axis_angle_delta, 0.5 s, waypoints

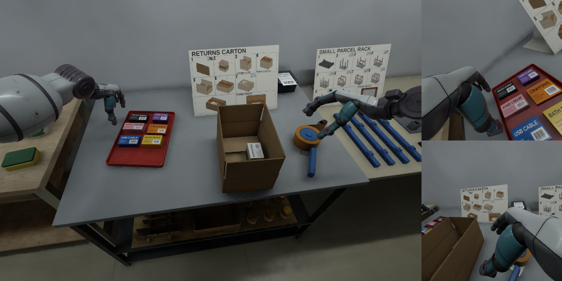R 627 -420 282, 5 64 -77, 100 -7 1, 91, tips 21 2 154, 30 114 155, 6 113 154. L 891 288 176, 1 0 -100, -98 17 -1, 58, tips 21 -5 153, 22 -111 155, 9 -54 92. Base. Head -8 49. Camera 175 -10 755, 66 -9 -75, -13 -99 0

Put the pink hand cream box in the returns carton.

right position: 0.0 0.0 0.0; gripper: 9.0; thumb: 0.0 0.0 0.0; middle: 0.0 0.0 0.0
left position: -0.2 -1.8 -1.6; gripper: 3.4; thumb: 0.1 -1.7 0.0; index: 0.0 1.7 0.0; middle: 0.0 0.0 0.0
base: 0.0 0.0 0.0
